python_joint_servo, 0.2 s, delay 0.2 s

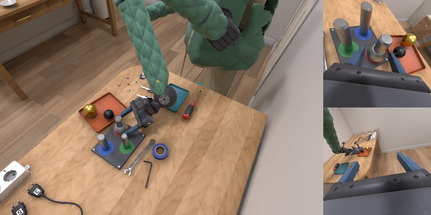R joints 49 29 -22 141 -115 73 21, 581 -28 272, 47 85 -24, 87 -50 -4, 110. L joints 128 -2 123 135 134 75 -127, 563 615 47, 81 17 -57, 29 -95 12, 70. Torso joints 457. Camera 483 1029 694, -10 -60 -79, -99 11 4
right.servo_j([0.852, 0.505, -0.379, 2.456, -2.010, 1.282, 0.366])
right.gripper.move(0.110)
left.servo_j([2.236, -0.043, 2.146, 2.365, 2.343, 1.305, -2.224])
left.gripper.move(0.070)
torso.move(0.457)

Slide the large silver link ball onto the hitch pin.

right.servo_j([0.854, 0.505, -0.379, 2.455, -2.010, 1.283, 0.366])
left.servo_j([2.367, -0.097, 2.023, 2.446, 2.174, 1.304, -2.183])
